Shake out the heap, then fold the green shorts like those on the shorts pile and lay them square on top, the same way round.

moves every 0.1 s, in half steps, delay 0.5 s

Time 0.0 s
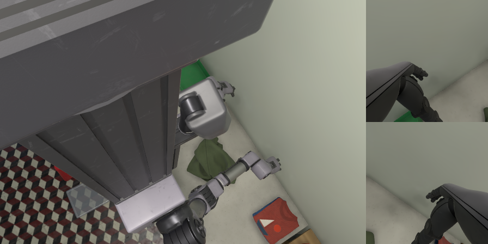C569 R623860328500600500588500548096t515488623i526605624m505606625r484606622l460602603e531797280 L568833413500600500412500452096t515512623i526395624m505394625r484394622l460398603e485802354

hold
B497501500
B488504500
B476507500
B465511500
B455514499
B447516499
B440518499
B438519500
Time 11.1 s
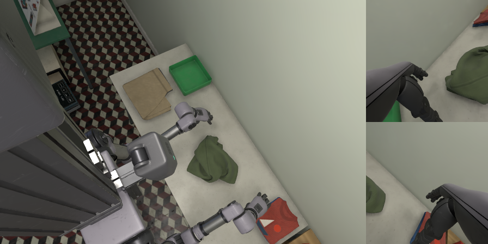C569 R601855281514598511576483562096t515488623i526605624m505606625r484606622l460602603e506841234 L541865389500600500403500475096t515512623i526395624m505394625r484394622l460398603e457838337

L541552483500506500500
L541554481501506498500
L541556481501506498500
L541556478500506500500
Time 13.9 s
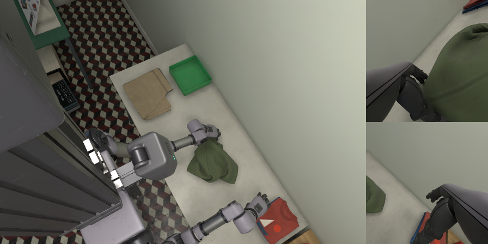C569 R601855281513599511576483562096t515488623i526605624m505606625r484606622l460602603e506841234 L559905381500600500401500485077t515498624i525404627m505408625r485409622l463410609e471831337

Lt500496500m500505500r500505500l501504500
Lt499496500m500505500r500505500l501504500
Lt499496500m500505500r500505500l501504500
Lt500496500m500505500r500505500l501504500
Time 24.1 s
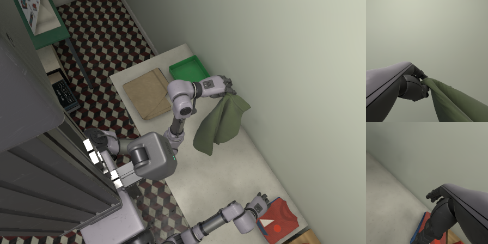C569 R601855281513599511576483562096t515488623i526605624m505606625r484606622l460602603e506841234 L555759380562577515425564481000t520437615i523420629m505450626r487431621l467430610e494809338

hold
hold
hold
hold
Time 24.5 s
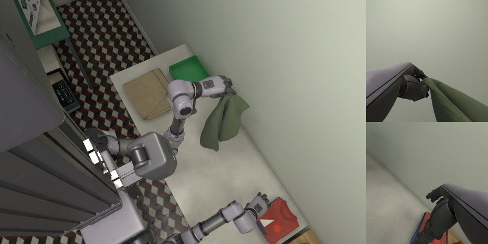C569 R601855281513599511576483562096t515488623i526605624m505606625r484606622l460602603e506841234 L555759380562577515425564481000t520437615i523420629m505450626r487431621l467430610e494809338

hold
hold
hold
hold
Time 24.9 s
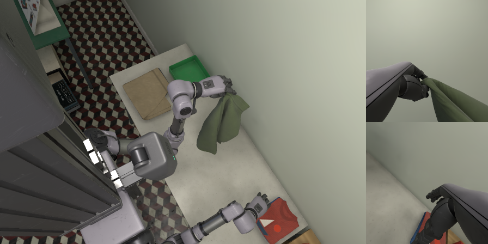C569 R601856281513599511576483562096t515488623i526605624m505606625r484606622l460602603e506841234 L555759380562577515425564481000t520437615i523420629m505450626r487431621l467430610e494809338

hold
hold
hold
hold
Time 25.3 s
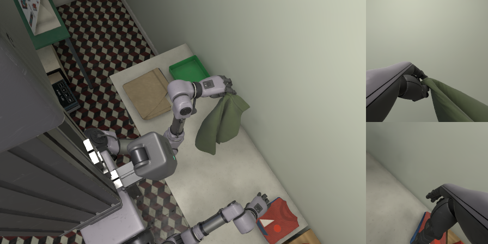C569 R601856281513599511576483562096t515488623i526605624m505606625r484606622l460602603e506841234 L555759380562577515425564481000t520437615i523420629m505450626r487431621l467430610e494809338

hold
hold
hold
hold
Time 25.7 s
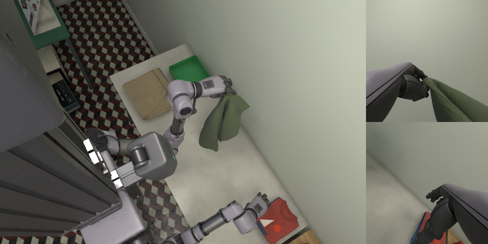C569 R601855281513599511576483562096t515488623i526605624m505606625r484606622l460602603e506841234 L555759380562577515425564481000t520437615i523420629m505450626r487431621l467430610e494809338

hold
hold
hold
hold
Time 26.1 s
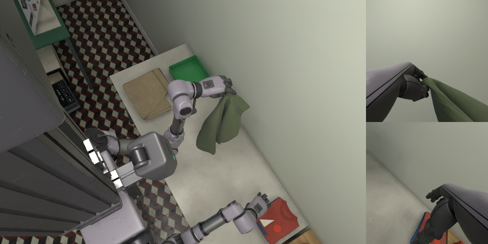C569 R601855281513599511576483562096t515488623i526605624m505606625r484606622l460602603e506841234 L555759380562577515425564481000t520437615i523420629m505450626r487431621l467430610e494809338

hold
hold
hold
hold
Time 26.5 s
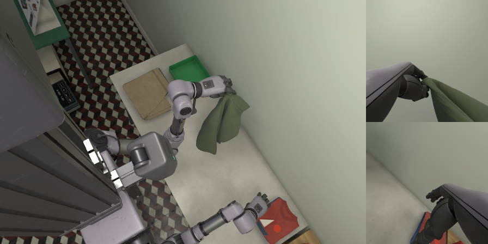C569 R601855281513599511576483562096t515488623i526605624m505606625r484606622l460602603e506841234 L555759380562577515425564481000t520437615i523420629m505450626r487431621l467430610e494809338

hold
hold
hold
hold
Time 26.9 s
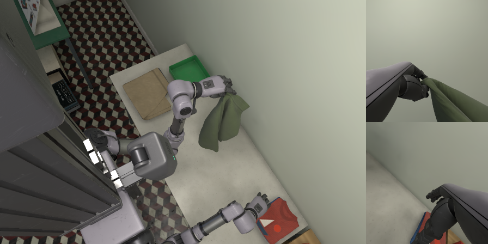C569 R601855281513599511576483562096t515488623i526605624m505606625r484606622l460602603e506841234 L555759380562577515425564481000t520437615i523420629m505450626r487431621l467430610e494809338

hold
hold
hold
hold
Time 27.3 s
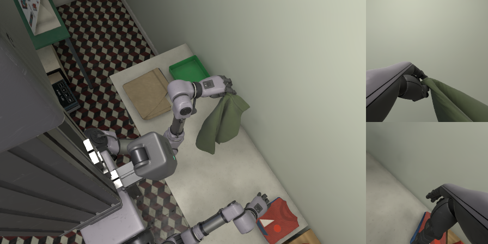C569 R601855281513599511576483562096t515488623i526605624m505606625r484606622l460602603e506841234 L555759380562577515425564481000t520437615i523420629m505450626r487431621l467430610e494809338

hold
hold
hold
hold
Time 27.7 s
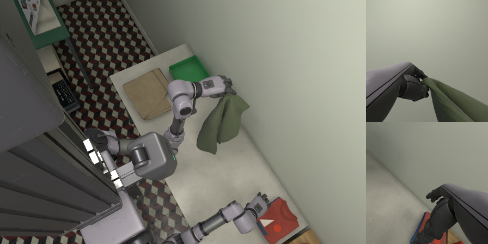C569 R601855281513599511576483562096t515488623i526605624m505606625r484606622l460602603e506841234 L555759380562577515425564481000t520437615i523420629m505450626r487431621l467430610e494809338

hold
hold
hold
hold
